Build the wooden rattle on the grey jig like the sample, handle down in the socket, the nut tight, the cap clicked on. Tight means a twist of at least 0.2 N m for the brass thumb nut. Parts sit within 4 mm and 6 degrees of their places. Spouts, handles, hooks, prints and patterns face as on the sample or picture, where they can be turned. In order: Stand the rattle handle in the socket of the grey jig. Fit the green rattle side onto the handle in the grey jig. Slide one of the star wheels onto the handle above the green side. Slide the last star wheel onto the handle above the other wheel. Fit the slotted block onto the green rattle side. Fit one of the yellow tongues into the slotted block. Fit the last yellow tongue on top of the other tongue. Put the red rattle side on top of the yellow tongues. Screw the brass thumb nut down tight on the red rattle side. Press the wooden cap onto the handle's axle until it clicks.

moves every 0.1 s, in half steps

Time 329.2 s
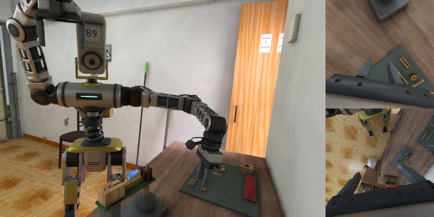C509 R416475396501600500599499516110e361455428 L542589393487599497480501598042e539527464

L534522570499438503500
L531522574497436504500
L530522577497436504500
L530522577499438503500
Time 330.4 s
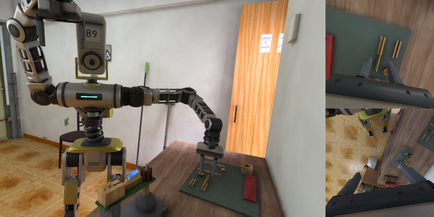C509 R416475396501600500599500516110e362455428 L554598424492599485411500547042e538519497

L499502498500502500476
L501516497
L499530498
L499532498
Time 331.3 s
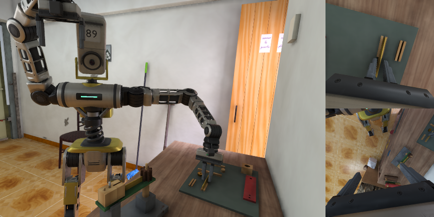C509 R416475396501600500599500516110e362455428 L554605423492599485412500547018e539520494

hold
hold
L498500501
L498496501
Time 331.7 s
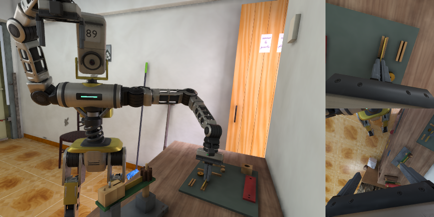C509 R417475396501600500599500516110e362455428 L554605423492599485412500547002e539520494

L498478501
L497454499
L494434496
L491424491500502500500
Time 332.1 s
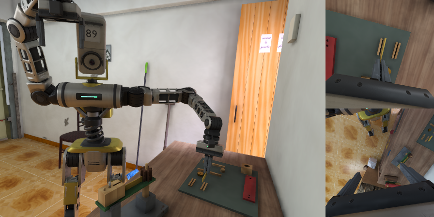C509 R416475396501600500599500516110e362455428 L553594422492599485412500548002e538519497

L482430484500516500500
L473442480501534502500
L463456473501550502500
L459466469500558500500
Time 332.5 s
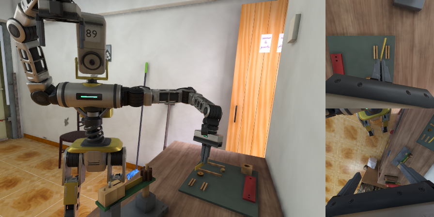C509 R416475396500600500599500516110e362455428 L547582417488598488429500571002e538519495

L452474465500562500500
L449478462500562500500
L448478461500562500500
L450478460500562500500
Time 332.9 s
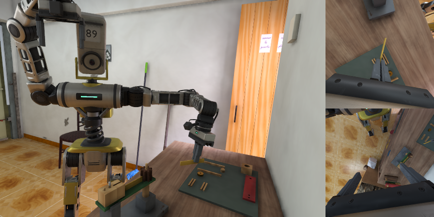C509 R416475396500600500599500516110e362455428 L536577409484599495470500595002e540522486

L451480462500562500500
L449480462501562502500
L448478461500562500500
L451478462500560500500e496502436
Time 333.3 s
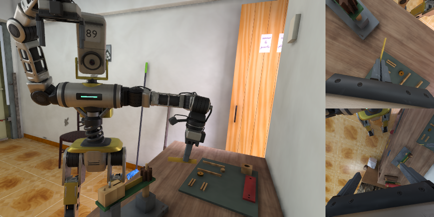C509 R416475396500600500599500516110e362455428 L524572400483599503517500598002e540525472

L451478462500560500500
L451478462500562500500
L451480462500562500500
L452478461498562501500
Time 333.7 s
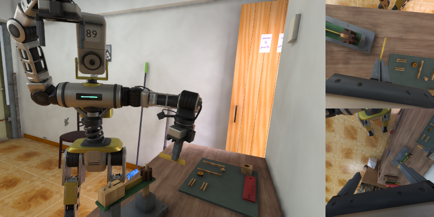C509 R416475396500600500599500516110e362455428 L514567392486598511561500580002e537525457

L452478461500562500500
L452478461500562500500
L451480462500562500500e471482439
Re500498500 L451480462500562500500e469462444
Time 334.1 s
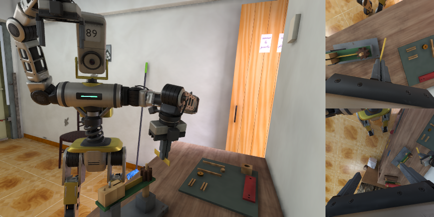C509 R417475396501600500599499516110e361454428 L503562383493598516590500543002e531524443

L452478461500562500500e465456446
L453478458498562501500e462460447
L452478459498562501500e459460451
L452478461500562500500e455464453
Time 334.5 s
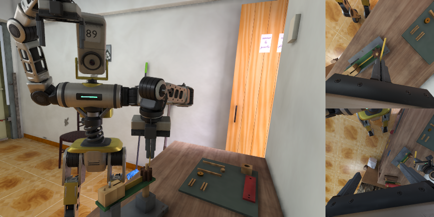C509 R417475396500600500599500516110e362455428 L492557374501598517600500496002e523514431

L453478458500562500500e453466456
L453480458500562500500e449466458
L457488461498562501500e454480464
L462498467498558501500e461494470
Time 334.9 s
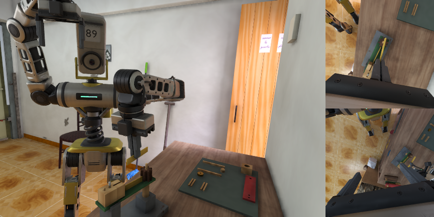C509 R416475396501600500599499516110e362455428 L482554365508599515587500451002e512508421

L469522473500542500500
L476542478500526500500
L488544488
L496536497
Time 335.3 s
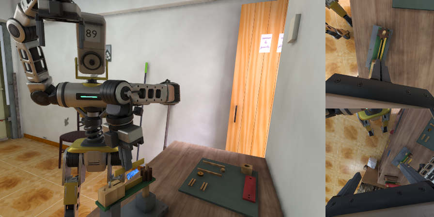C509 R416475396501600500599500516110e362455428 L478562361511598514578500437002e507511417

L498520501500500500500
hold
hold
hold
L496508502
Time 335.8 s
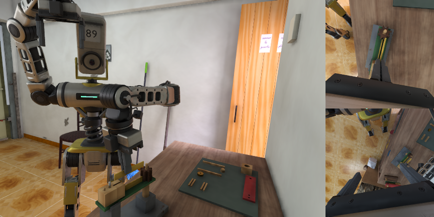C509 R416475396501600500599500516110e362455428 L478564361511598514578500437002e507512417

L495518503
L495520503
L498518501
L500518500500502500500
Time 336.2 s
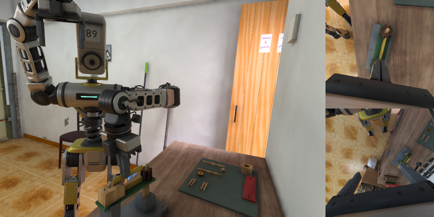C509 R416475396501600500599500516110e362455428 L477567362511598514578500437002e508514417

L500520500
L500526500
L500534500502500499500
L500534500
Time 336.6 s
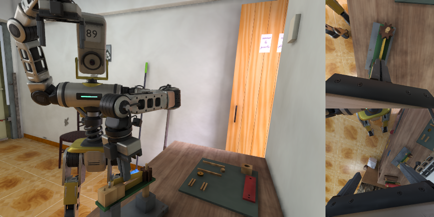C509 R416475397501600500599500516110e362455428 L477570362510599512577500437002e508516417

L498536501
hold
L499536498
hold
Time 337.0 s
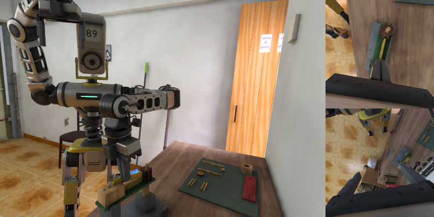C509 R416475397501600499599499516110e361455428 L477570362511599512578499437002e508516417

hold
L499542498
L499546498
L499550498e499512498
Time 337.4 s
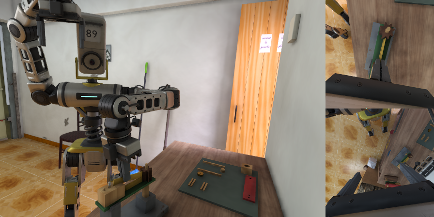C509 R416475397501600499599499516110e361455428 L477570362512599512578499437002e508516416

L500552500
L500548500
hold
hold
hold
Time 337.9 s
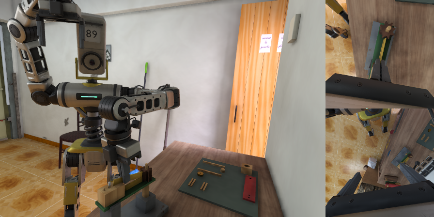C509 R416475397501600499599499516110e362455428 L477571362511599512578499437002e508515417

L501530502
L501518502
L502506504
L502496504
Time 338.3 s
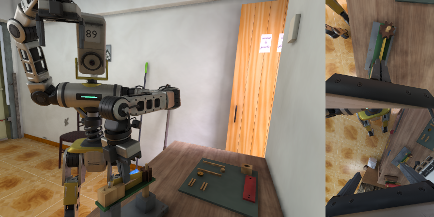C509 R416475396501600500599499516110e362455428 L477571362511599513578500437002e508515417

L501494502
hold
L498498501
hold
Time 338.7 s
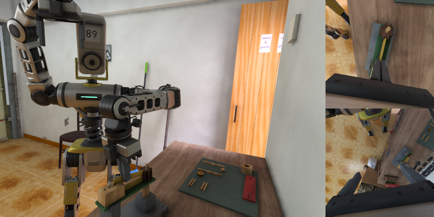C509 R416475396501600500599500516110e362455428 L477570362511599513577500437002e508515417

L500502500
L500506500
L500510500
L500514500
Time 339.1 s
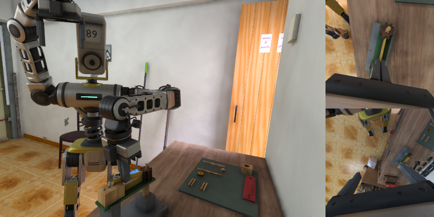C509 R416475396501600500599500516110e362455428 L477571362511599513577500437002e508515417

L500516500
L500520500
L500524500
hold
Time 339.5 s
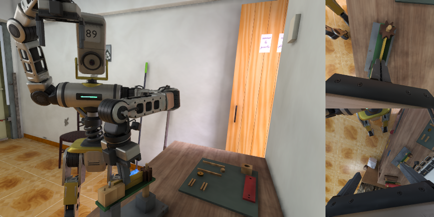C509 R416475396501600500599499516110e362455428 L477573362512598514578500437002e508516416

hold
L500510500
hold
L500510500
L500516500
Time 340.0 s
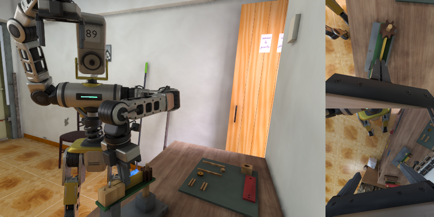C509 R416475396501600500599499516110e362455428 L477574362512598514577500437002e508517416

L500520500
L500518500
hold
hold
L500510500
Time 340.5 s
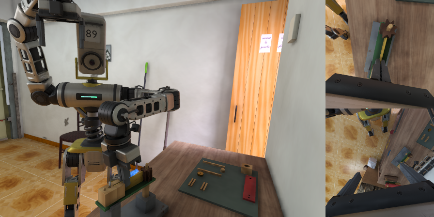C509 R416475397501600500599499516110e362455428 L477574362512598514577499437002e508517416

L500502500499500503522
hold
L500500500
hold
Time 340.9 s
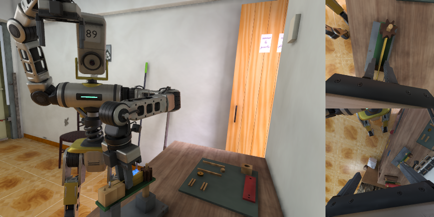C509 R416475396501600500599499516110e362455428 L477574362511598513577500437024e508517417

L499496498
L499480498
L502458499
L510438502
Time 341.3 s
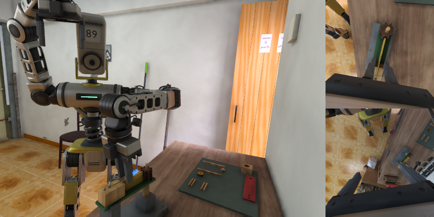C509 R416475396501600500599500516110e362455428 L478568362511599513577500437024e508515417

L524430504500500500537e506462508
L554450505497498499500
L583480507496496500500
L596508507496496500500
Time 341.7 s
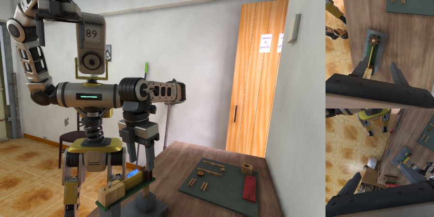C509 R416475396501600500599499516110e362455428 L491559363510599511579498438061e514510422

L599526508496496500500
L598534511496496500500
L598534511496496500500e537510540
L597536513496496500500
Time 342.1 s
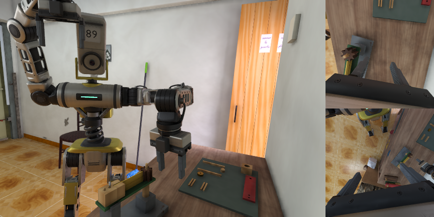C509 R416475396501600500599499516110e362455428 L513566366510599508580497441061e523514431

L596534516496496500500
L596536521496496500500
L595536523496496500500
L594536526495496498500
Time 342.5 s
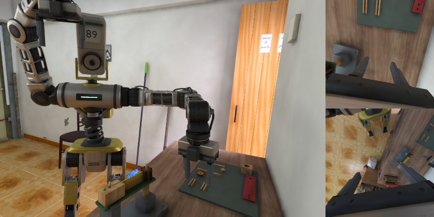C509 R416475396501600500599499516110e362455428 L534574371509599505582495443061e529518439

L593536529495496498500
L591536532496494500500e518510533
L590536535496494500500e515506532
L590536539495496498500
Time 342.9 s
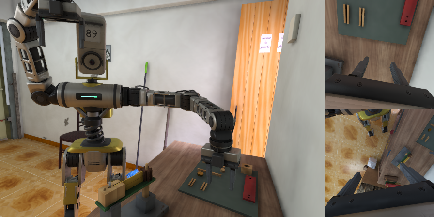C509 R416475396501600500599499516110e362455428 L555582378510600502584493447061e533521446

L587538543495496498500
L586538545496496500500
L583536549494496501500
L581536550493496499500
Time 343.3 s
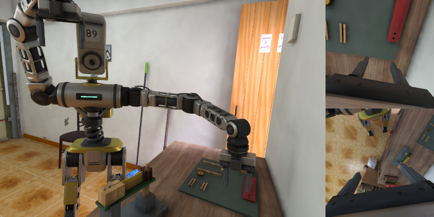C509 R416475396501600500599499516110e362455428 L573591389510599498586490450061e536524453

L580536552495496498500
L575536551496496500500
L566532546496496500500
L549522534
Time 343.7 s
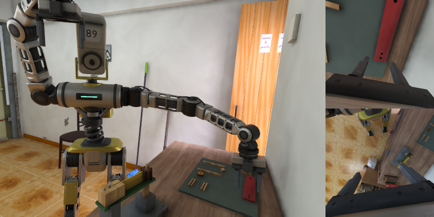C509 R417475396501600500599499516110e362455428 L589598400510599495587489453061e537528456

L533514522499498498500
L515508508
hold
L500500500
hold
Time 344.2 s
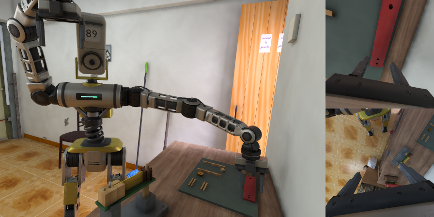C509 R416475396501600500599499516110e362455428 L592600401511599494587488453061e536530454

L498502501500500500492
L498516501
L496528502
L497532499
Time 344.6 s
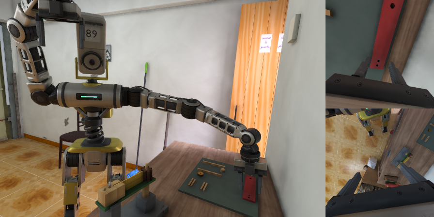C509 R416475396501600500599500516110e362455428 L592603402511599495587488453053e536531454

L497528499
L500516500
hold
hold
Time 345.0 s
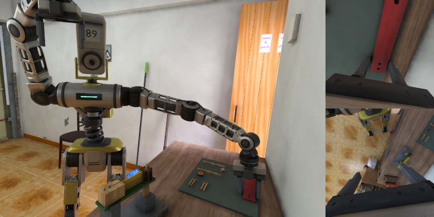C509 R416475396501600500599499516110e362455428 L591606402511599494588488453053e535533453

L500500500
L500500500499502498460
L500500500499502498460
L500500500500500500490
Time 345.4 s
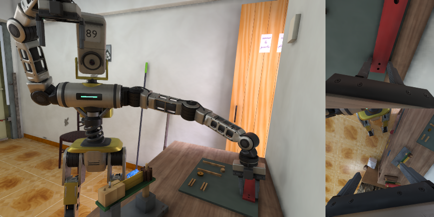C509 R416475396501600500599500516110e362455428 L591606402511599494587487452043e536533454

L500500500500500500490
L496490497500500500490
L493470495
L477458480e508470507
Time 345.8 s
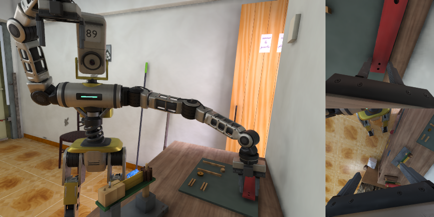C509 R417475396500600500599500516110e362455428 L590602401511599494587487453043e536531455

L454460460501502502500
L436466444501504502500
L427470435500504500500
L424470434500504500500
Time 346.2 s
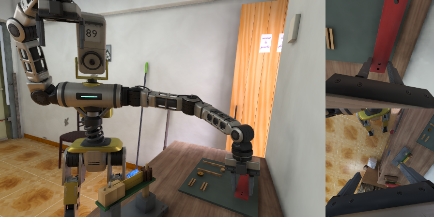C509 R416475396501600500599500516110e361455428 L576595388511599494586488450043e536527454

L423470437501504502500
L422470438501504502500
L422470440500504500500
L420470443500504500500e485484465
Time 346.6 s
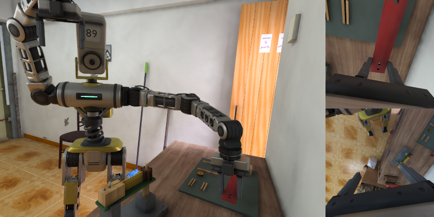C509 R416475396500600500599500516110e361455428 L559588374510599494584488448043e534525447

L417470447501504502500e484482461
L415470447501504502500
L414470450501506502500
L412470455
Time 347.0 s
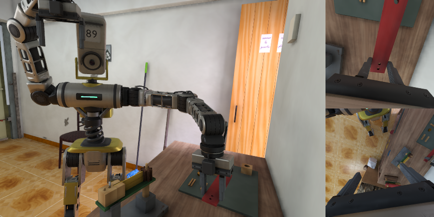C509 R416475396500600500599500516110e362455428 L540582363509599494583490445043e529521439

L410470456500504500500
L410472459500504500500
L409472462501504502500e467484458
L408470464501504502500e464482457
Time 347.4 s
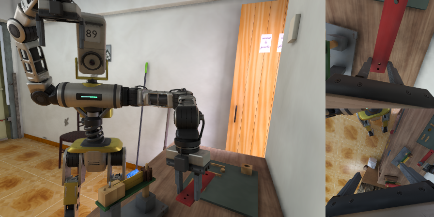C509 R417475396500600500599500516110e362455428 L520575354508600494581490442043e523519430

L407470467500504500500e461480461
L407472471500504500500
L406470474500504500500
L404470475501504502500
